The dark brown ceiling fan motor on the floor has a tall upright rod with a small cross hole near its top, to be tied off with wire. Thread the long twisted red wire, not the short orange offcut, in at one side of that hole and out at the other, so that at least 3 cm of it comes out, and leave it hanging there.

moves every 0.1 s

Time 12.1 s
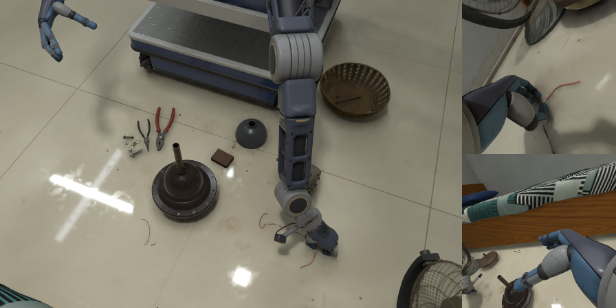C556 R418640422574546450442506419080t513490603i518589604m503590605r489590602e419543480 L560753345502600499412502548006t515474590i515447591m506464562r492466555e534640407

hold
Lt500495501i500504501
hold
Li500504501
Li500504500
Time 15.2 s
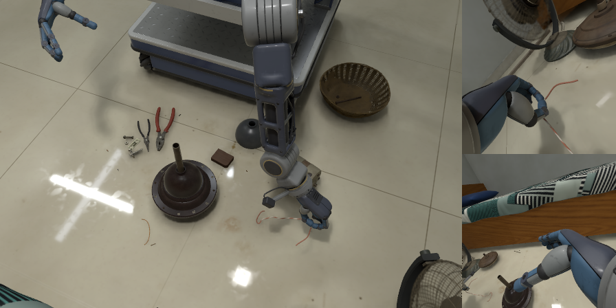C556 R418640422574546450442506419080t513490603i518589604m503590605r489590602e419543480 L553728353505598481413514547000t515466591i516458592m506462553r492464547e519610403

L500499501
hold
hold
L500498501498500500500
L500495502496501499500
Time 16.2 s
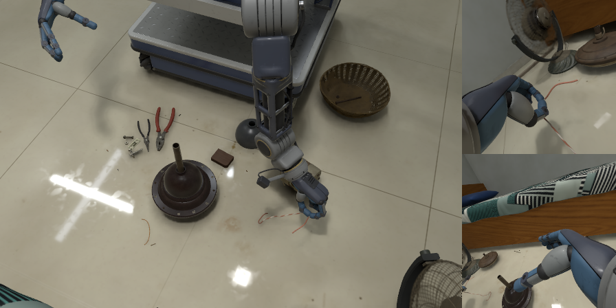C556 R418640422574546450442506419080t513490603i518589604m503590605r489590602e419543480 L550719356507591460417527548000t515466591i516458592m506462553r492464547e518605403

L485461517481508496500
L483457520484509496500
L481455523487510497500
L477456525492511499500
L474461528497513500500
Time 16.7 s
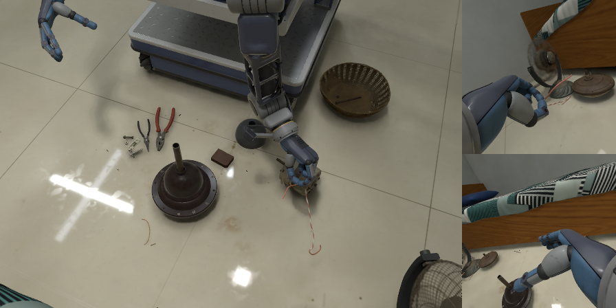C556 R418640422574546450442506419080t513490603i518589604m503590605r489590602e419543480 L540697366502578437427544552000t515466591i516458592m506462553r492464547e511594405

L472467531503515502500
L470474533508516503500
L468482534512517505500
L467490535515519507500
L467496535517520509500
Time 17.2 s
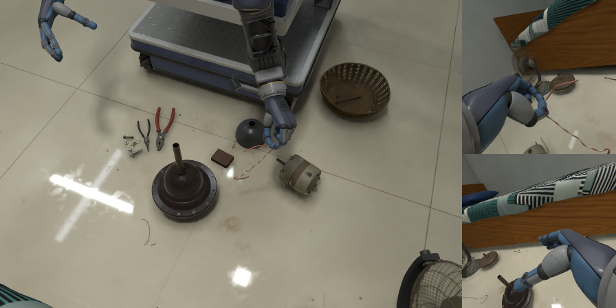C556 R418640422574546450442506419080t513490603i518589604m503590605r489590602e419543480 L523685384478586453444529578000t515466591i516458592m506462553r492464547e508576412

L467501534519520510500
L467504533519521510500
L468505531519521510500
L469507526518520511500
L471508519516518510500t502483489
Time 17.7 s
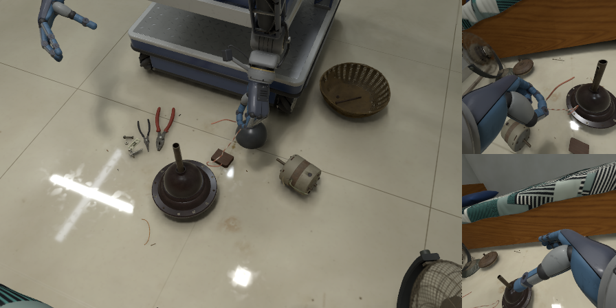C556 R417640422574546450442506419080t513490603i518589604m503590605r489590602e419543480 L505687403452588496475491596000t515466591i516458592m506462553r492464547e514567415

L475509509513515509500
L479510499510511508500i503515488
L484512490507507506500
L488512483504503504500
L493511477501500503500
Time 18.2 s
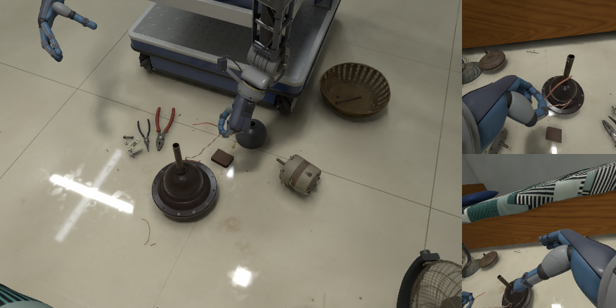C556 R418640422574546450442506419080t513490603i518589604m503590605r489590602e419543480 L494693402443580520495473596000t515466591i516458592m506462553r492464547e521570413

L496510473499497502500
L499509474498496501500
L501506477498496501500
L502504483498496500500
L501502488498497500500e494505498
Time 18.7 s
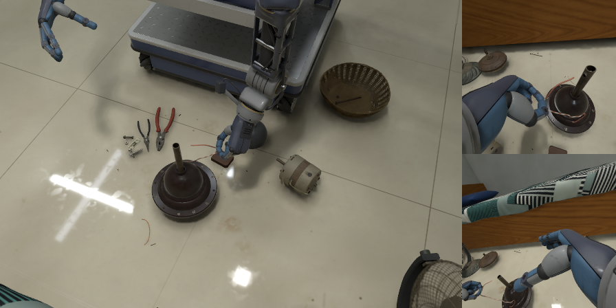C556 R418640422574546450442506419080t513490603i518589604m503590605r489590602e419543480 L493698389440579514490475596000t515466591i516458592m506462553r492464547e522575410

L500501493498498500500
L500501497
L501500499
hold
hold
hold
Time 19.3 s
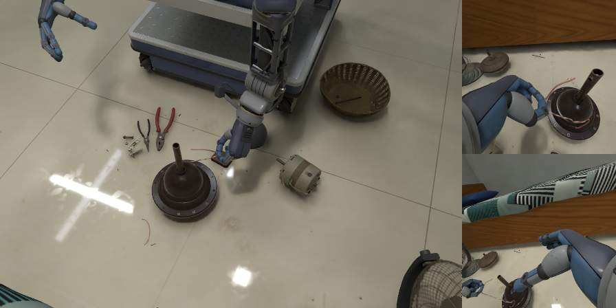C556 R418640422574546450442506419080t513490603i518589604m503590605r489590602e419543480 L493698387440579512488476596000t515466591i516458592m506462553r492464547e521576410

L496499503500499497500
L491499506500499494500
L488499507499499494500
L489499505499499496500
L493499502
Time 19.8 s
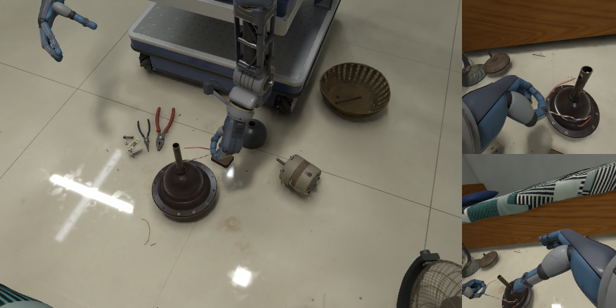C556 R418640422574546450442506419080t513490603i518589604m503590605r489590602e419543480 L489699389446584510485478596000t515466591i516458592m506462553r492464547e511574412

L498499501500500499500
hold
hold
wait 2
L499500500
hold
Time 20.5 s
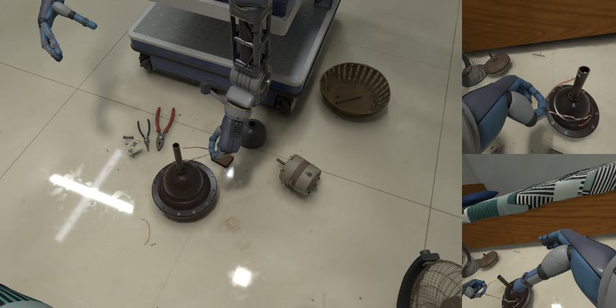C556 R417640422574546450442506419080t513490603i518589604m503590605r489590602e419543480 L489699389447584510484478596000t515466591i516458592m506462553r492464547e510574412

hold
hold
L499499500500500501500
L498499500499500502500
L497500500
L497501499
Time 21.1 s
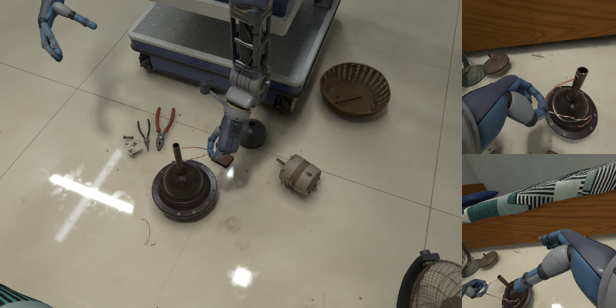C556 R418640422574546450442506419080t513490603i518589604m503590605r489590602e419543480 L488699389445583510485479596000t515466591i516458592m506462553r492464547e510575412

L497501498
L497501499
L496500500
L495499500
L493498500
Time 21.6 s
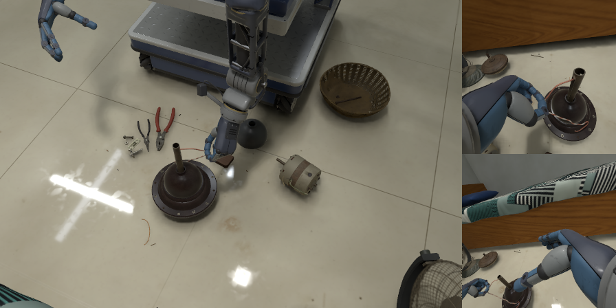C556 R418640422574546450442506419080t513490603i518589604m503590605r489590602e419543480 L486700389445583510485479596000t515466591i516458592m506462553r492464547e509576412

L491499500
L490500500500499501500
L490500500499498502500
L490499500500500500500
L491498499501502497500
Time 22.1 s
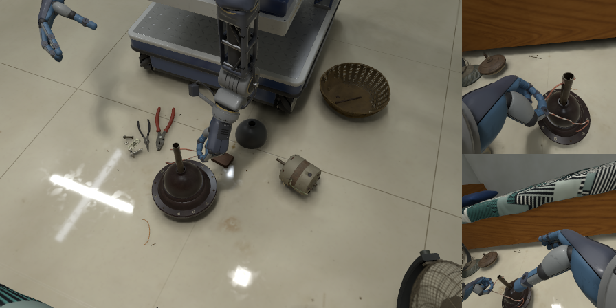C556 R418640422574546450442506419080t513490603i518589604m503590605r489590602e419543480 L481700389445583509484479596000t515466591i516458592m506462553r492464547e505576412

L494497499
hold
hold
hold
L499496499502503493500
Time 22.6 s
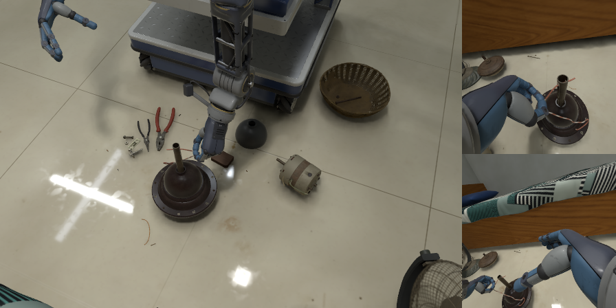C556 R417640422574546450442506419080t513490603i518589604m503590605r489590602e419543480 L479699389447584511485478596000t515466591i516458592m506462553r492464547e503575413

L497494497504507486500
L496492497504508483500
L497492498504507483500
L495492497503507483500
L495492497503507483500
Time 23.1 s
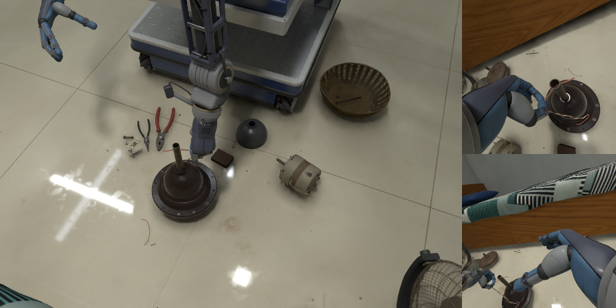C556 R418640422574546450442506419080t513490603i518589604m503590605r489590602e419543480 L478696387478595522491475596000t515466591i516458592m506462553r492464547e490568422

L494493498502506482500
L493493498502506483500
L489494498501505487500
L487496498501503491500
L491498499
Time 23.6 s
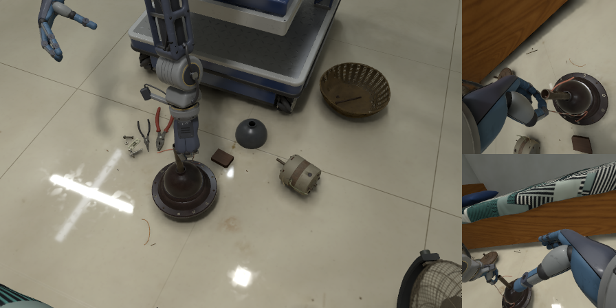C556 R418640422574546450442506419080t513490603i518589604m503590605r489590602e419543480 L474694386502596526493474596000t515466591i516458592m506462553r492464547e473568434

L497498500
hold
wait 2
Lt501492493i501507493m500500502r500501502
Lt500507500i499490499m500501506r500501504
Lt499517500i497479500r500503506
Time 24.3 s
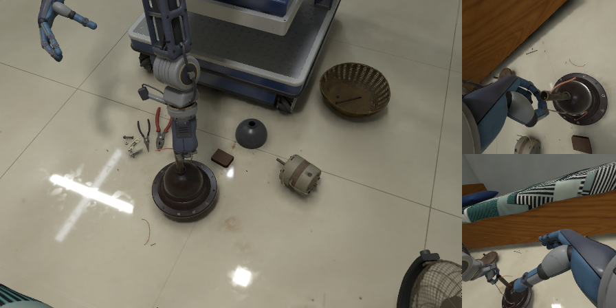C556 R417640422574546450442506419080t513490603i518589604m503590605r489590602e419543480 L474693386502596526493474596000t515467590i517456591m506463555r492465549e472568434

Lt498520501i496477501m500500505r500502506
Li497486500m499500505r500501505
Lt499507499
Lm500500502
hold
hold
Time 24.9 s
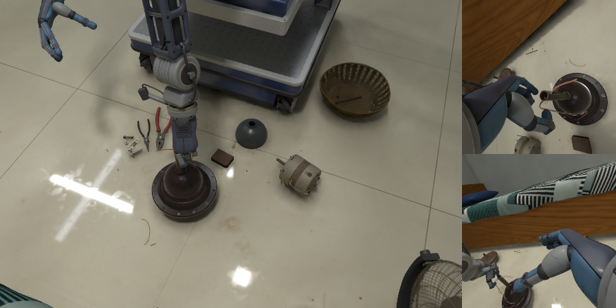C556 R417640422574546450442506419080t513490603i518589604m503590605r489590602e419543480 L474693386502596526493474596025t513487590i513435591m505463562r492467556e472568434

hold
L500497499
L501494499
L506484498
L513474498500500502500
L519471503499500507500
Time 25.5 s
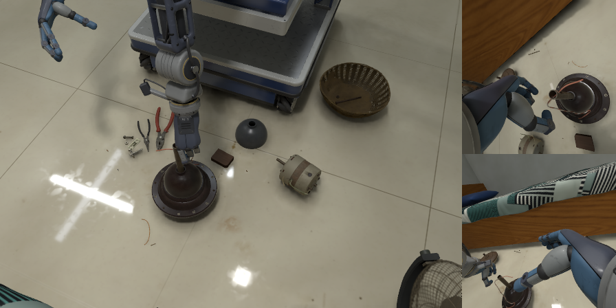C556 R418640422574546450442506419080t513490603i518589604m503590605r489590602e419543480 L476687385501596526493474596025t513487590i513435591m505463562r492467556e477562435

L524474511499500512500
L526477516499500514500
L526479518499500515500
L526480519499500516500
L524481518499500515500
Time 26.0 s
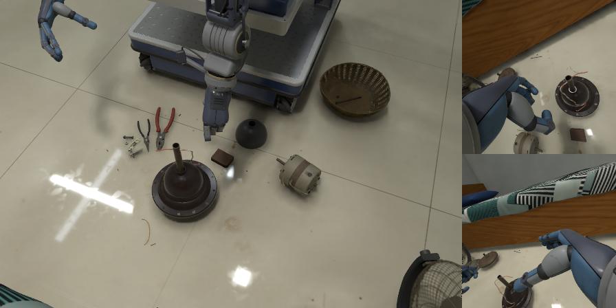C556 R417640422574546450442506419080t513490603i518589604m503590605r489590602e419543480 L489675393477594524500475597025t513487590i513435591m505463562r492467556e507548431

L515487511500500510500
L506495504
L501499501
hold
R500499501
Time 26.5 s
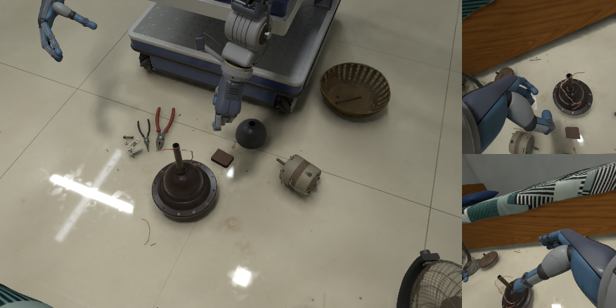C556 R418640422574546450442506419080t513490603i518589604m503590605r489590602e419543480 L492672396469592524502475597025t513487590i513435591m505463562r492467556e518546431

hold
R500499501
hold
hold
hold
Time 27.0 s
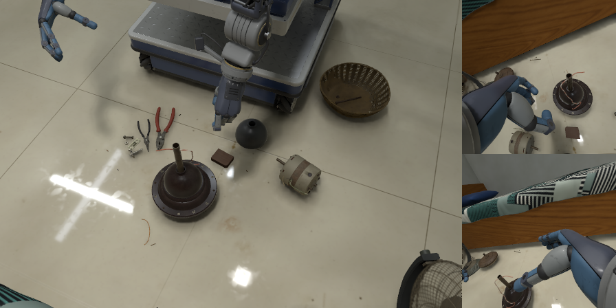C556 R418640423574546450442506419080t513490603i518589604m503590605r489590602e419543480 L492672396469592524502475597025t513487590i513435591m505463562r492467556e518546431

hold
hold
hold
hold
hold
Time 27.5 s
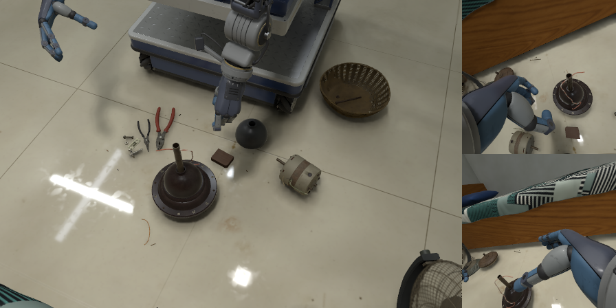C556 R418640423574546450442506419080t513490603i518589604m503590605r489590602e419543480 L492672396469592524502475597025t513487590i513435591m505463562r492467556e518546431

done
